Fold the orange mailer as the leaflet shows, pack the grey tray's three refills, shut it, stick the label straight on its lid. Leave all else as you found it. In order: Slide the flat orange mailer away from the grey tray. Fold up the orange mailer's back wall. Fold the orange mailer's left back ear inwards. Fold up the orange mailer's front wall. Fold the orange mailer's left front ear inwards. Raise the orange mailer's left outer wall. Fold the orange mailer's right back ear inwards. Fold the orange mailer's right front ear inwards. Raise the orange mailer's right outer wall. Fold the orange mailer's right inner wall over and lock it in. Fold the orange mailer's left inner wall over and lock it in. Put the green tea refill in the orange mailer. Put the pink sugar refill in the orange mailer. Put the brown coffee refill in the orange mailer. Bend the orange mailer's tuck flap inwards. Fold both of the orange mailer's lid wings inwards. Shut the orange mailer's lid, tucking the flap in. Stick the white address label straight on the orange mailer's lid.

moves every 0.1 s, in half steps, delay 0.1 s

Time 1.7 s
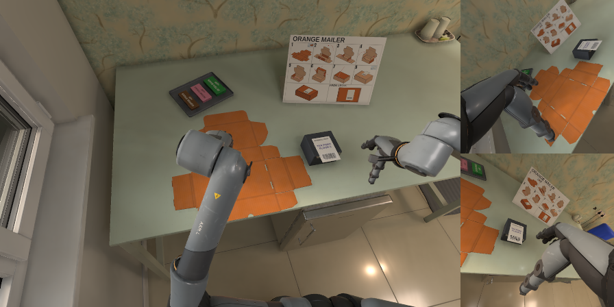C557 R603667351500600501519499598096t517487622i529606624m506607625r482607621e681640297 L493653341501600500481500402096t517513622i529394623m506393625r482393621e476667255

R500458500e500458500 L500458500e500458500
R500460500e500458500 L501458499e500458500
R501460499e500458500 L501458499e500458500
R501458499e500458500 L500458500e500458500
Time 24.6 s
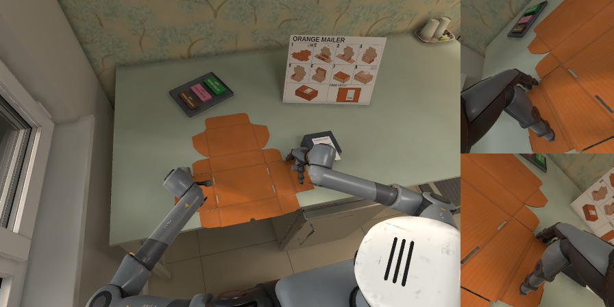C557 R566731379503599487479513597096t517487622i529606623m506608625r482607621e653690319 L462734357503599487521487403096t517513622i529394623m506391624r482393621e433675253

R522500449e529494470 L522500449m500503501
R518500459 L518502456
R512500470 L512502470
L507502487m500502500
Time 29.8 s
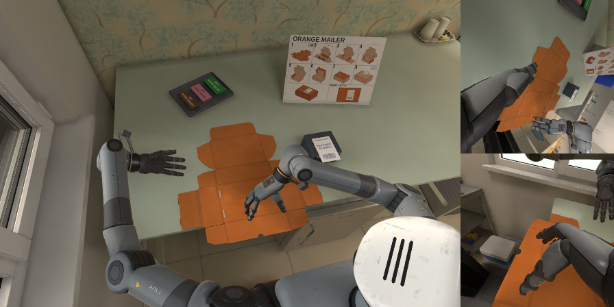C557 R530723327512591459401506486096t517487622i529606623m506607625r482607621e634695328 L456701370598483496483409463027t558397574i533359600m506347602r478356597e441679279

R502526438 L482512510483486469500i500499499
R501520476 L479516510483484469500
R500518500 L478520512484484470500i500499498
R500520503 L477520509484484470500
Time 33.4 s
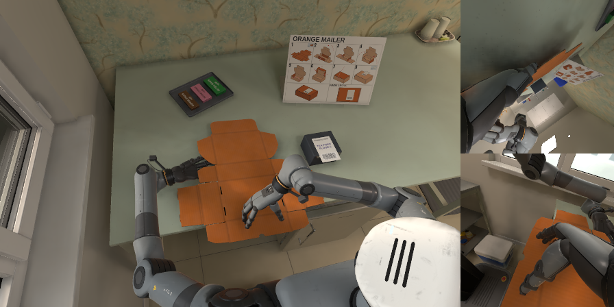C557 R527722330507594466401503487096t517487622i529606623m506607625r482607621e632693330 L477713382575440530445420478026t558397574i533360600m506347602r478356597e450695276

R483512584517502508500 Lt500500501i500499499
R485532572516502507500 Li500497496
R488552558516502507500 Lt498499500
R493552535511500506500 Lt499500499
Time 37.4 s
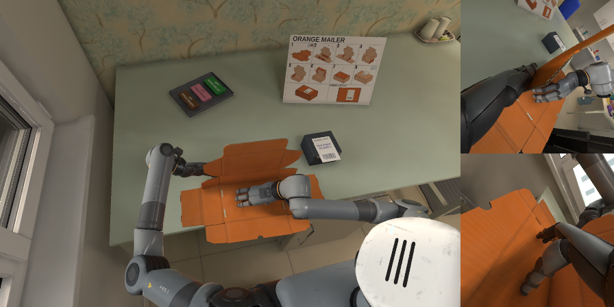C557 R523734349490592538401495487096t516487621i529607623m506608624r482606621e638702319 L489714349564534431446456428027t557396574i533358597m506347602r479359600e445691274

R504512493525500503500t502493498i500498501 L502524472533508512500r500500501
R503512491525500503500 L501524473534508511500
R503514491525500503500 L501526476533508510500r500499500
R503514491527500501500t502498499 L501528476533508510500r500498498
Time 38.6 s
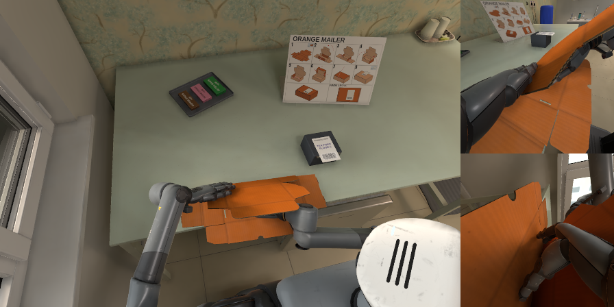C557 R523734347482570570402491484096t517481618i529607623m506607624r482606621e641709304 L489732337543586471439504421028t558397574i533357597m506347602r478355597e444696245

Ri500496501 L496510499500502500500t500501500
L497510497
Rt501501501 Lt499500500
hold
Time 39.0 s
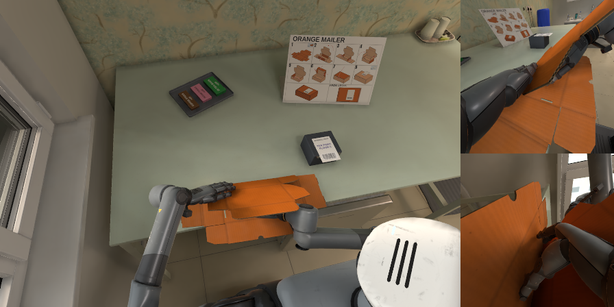C557 R523734347482569570402490484096t517482618i529607623m506607624r482606621e642710304 L489732338542586472438505422028t557397574i533357597m506347602r478355597e445696245

L501498499490496499500
Ri499495502 L503484503476492496500
L504474510467490493500
Rt501502500 L503468517463492492500
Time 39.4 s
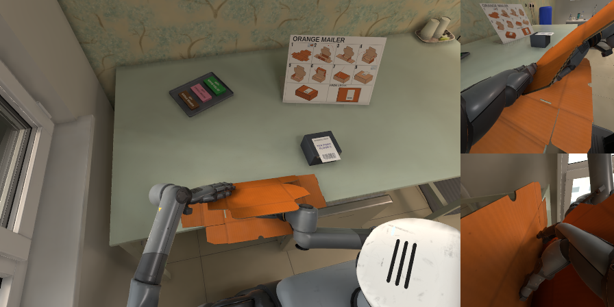C557 R523733347482570570402491484096t517481619i529606623m506607624r482606621e641709304 L489730337545582464441497420028t557397574i533357597m506347602r478355597e443695249

R503512503493500493500i499495501 L500470520463494492500
R501512504484500490500 L499470521465496491500
R502510507477500489500t500501501i499494502 L499470521465494491500
R502512507473502490500t500501501i499493502 L499472524465494491500
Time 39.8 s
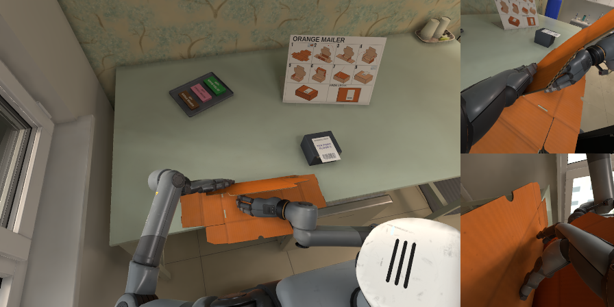C557 R523733347483575564402491484096t517483618i529606623m506607624r482606621e641707309 L490723340552566446443479420028t557397574i533357597m506347602r478355597e443693260

R501512504487502493500t500503502i499491502 L499478521472494492500t499500499
R503512500507500496500t500504502i499491502 L497484517479496493500t499499499
R504514496520500497500t500505502i499490502 L499490513482496493500
R506514497523502500500i499487504 L499490513483496495500t499499500
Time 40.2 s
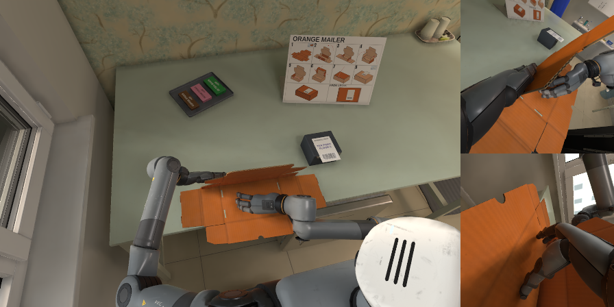C557 R523733347483577562402491484096t516484620i529605623m506607624r482606621e641708308 L489718344558551436445467424027t556396573i533357597m506347602r478355597e444691268

R506514500506502497500i499486504 L499488518479496493500t497499500
R504512507481502490500t501501500i498485503 L499484527472494489500t496499501
R502512513466500486500t502499500i499487503 L498484531466492489500
R504512516463500486500t501497499 L496484533466492489500
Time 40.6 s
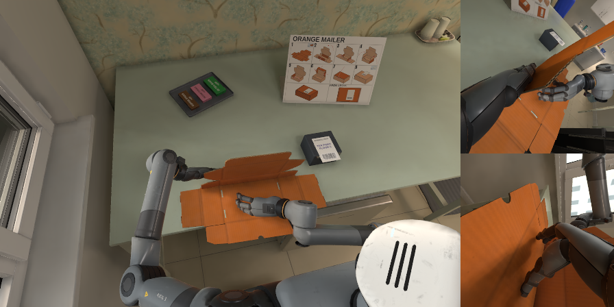C557 R522733347484578560402491485096t516486620i529603624m506607624r482606621e640706311 L489714348563535431445457429026t554395574i533357597m506347602r478355597e446690276

R506514514462502485500t501497499 L498486531467490490500
R506514514462502485500 L499488530467488488500t503501500
R504514516462502485500 L498490528469486486500t504501500
R503514514463502486500 L498494528470484488500t504501500
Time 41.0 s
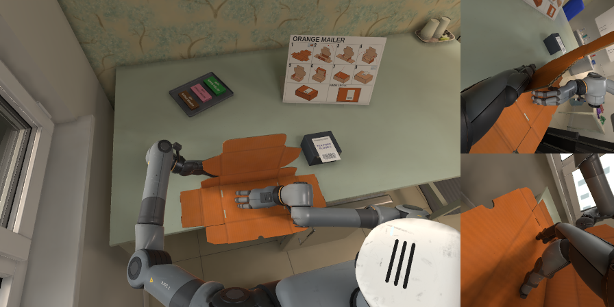C557 R522734348488592536401493486096t517484619i529603624m506607624r482606621e637700321 L489710354571511430446445437027t554396574i533357597m506347602r478355597e449689283

R504514510474502489500 L499496521479488490500t503501500
R507512507489502492500
R507512504
hold
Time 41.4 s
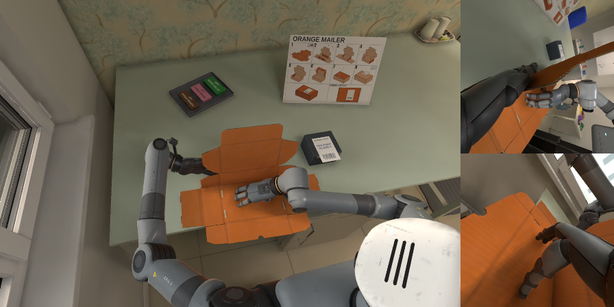C557 R522734349492597521401494486096t517483619i529602625m506607624r482606621e636698324 L489709357575499434447440440028t558397574i533357597m506347602r478355597e450689285

Rt499500500
hold
hold
L500502506
hold
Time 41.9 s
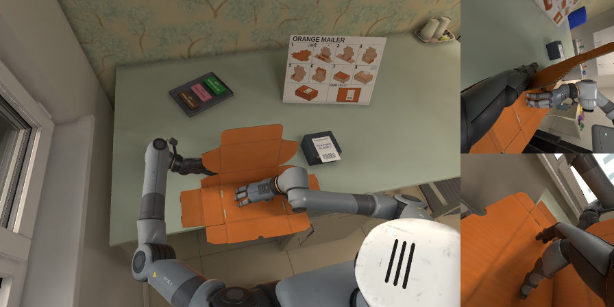C557 R522734349492597522401495487096t517483619i529602625m506607624r482606621e636698324 L489709357575499434447440440028t558397574i533357597m506347602r478355597e450689285

hold
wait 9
Lt499500499
hold
hold
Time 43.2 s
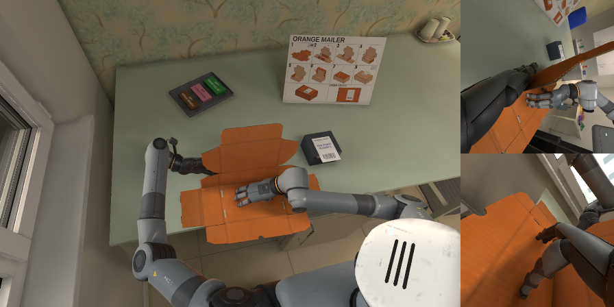C557 R522734349492597522401494487096t517483619i529602625m506607624r482606621e636698324 L489709358575499434447440440028t557397574i533357597m506347602r478355597e450689285

Lt501500500
Lt500500501
hold
hold
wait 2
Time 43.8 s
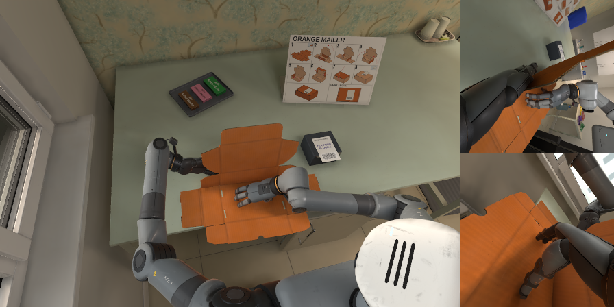C557 R522734349492597522401494487096t517483619i529602625m506607624r482606621e636698324 L489709358575499434447440440028t557397574i533357597m506347602r478355597e450689285

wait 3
Lt500499499
hold
hold
Lt501500500
Lt501501501
Lt501501501
hold
hold
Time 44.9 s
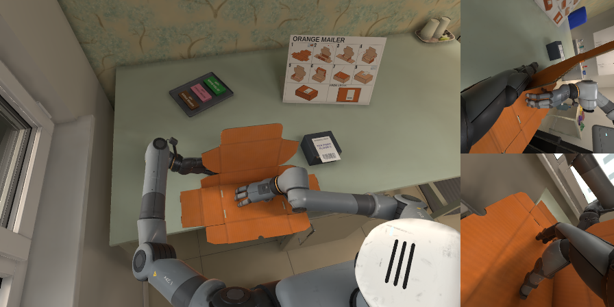C557 R522734349492597522401494487096t517483619i529602625m506607624r482606621e636698324 L489709358575499434447440440029t560397574i533357597m506347602r478355597e450689285

Lt499500500
L499502501
L477512486513498501500t498499500
L450524468527496501500
L434530456535496501500
L432532453537494502500
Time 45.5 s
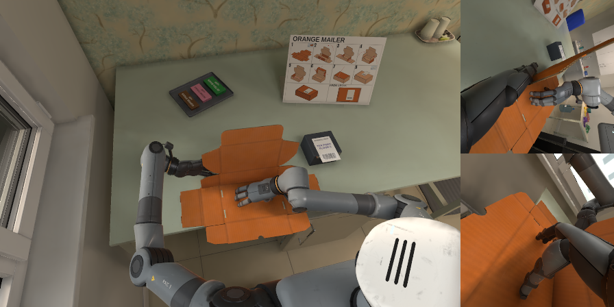C557 R522734349492597522401494487096t517483619i529602625m506607624r482606621e636698324 L482713353576508436448448432028t558397574i533357597m506347602r478355597e447690277

L451526458530490504500t501500500
Rt500501501 L477516461520482505500
Rt500503502 L491508463513478507500
Rt500504502 L494506463511478506500e483496414
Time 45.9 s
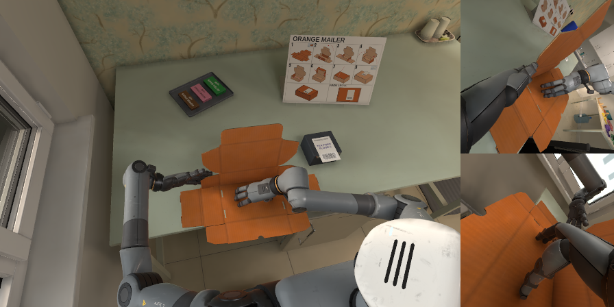C557 R522734349492597522401494487096t517483619i529602625m506607624r482606621e636698324 L474718344582523447458461418029t560397574i533357596m506347602r478355597e442692260

Rt500504502 L501506465510486504500
Rt501504502 L508506466507494501500t498499500
L512506470506500500500
Rt501504501 L517508472504502501500
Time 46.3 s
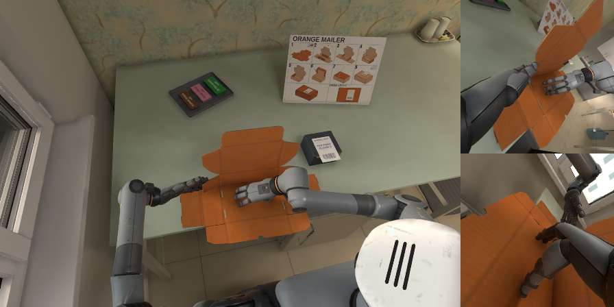C557 R522734349492597522401495487096t516485621i529602625m506607624r482606621e636698324 L474719336586528457467467412029t560397574i533356595m506347602r478355597e441692247

L519506474504500501500t501500500
L522506474503500500500i500502502
R506514503500502494500t501504501 L525504480
Rt501502500 L527504484
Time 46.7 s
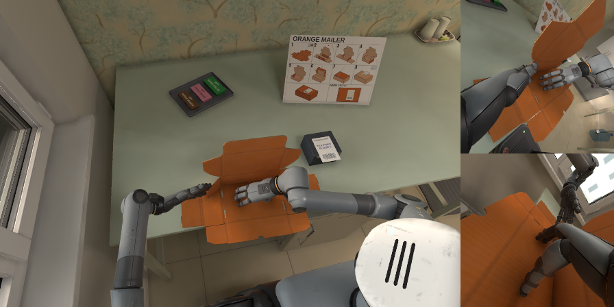C557 R522734349492597522401495487096t517486620i529602625m506607624r482606621e636698324 L478720330585530458467469411029t560397574i533357596m506347602r478355597e442692240

Rt501500499 L531504488t498499500i500502502
Rt500496498 L534504491i500502503
Rt500495499 L535504495
L534504500t501500500i500503504
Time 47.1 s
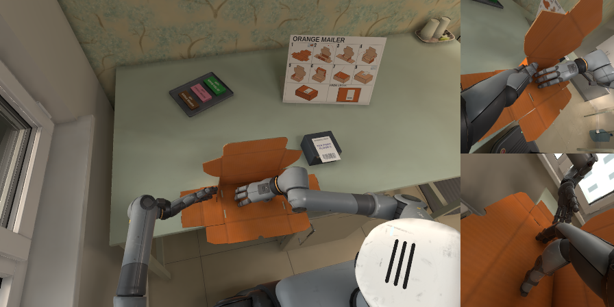C557 R522734349492597522401495487096t517485619i529601625m506607624r482606621e636698324 L485720328586530458467470411029t559397574i534356594m506347601r478355597e443693237

Rt500501502 L534504505t501500500
Rt500503502 L535502509
L537502514501498501500
Rt500505502 L537504517503492503500i500501501
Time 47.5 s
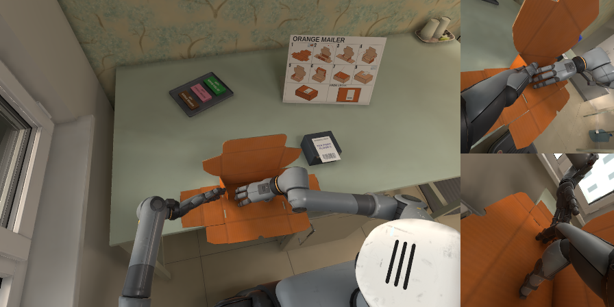C557 R522734349492597522401495487096t516483620i529601625m506607624r482606621e636698324 L492721329586530458467470411028t560397574i533358598m506347601r478355597e444694238

Rt501505502 L537506517506488503500t498500500i500499499
Rt501506502 L537510519506484503500i500499498
L534510522506484503500
Rt501506502 L531508525507484501500i500499499
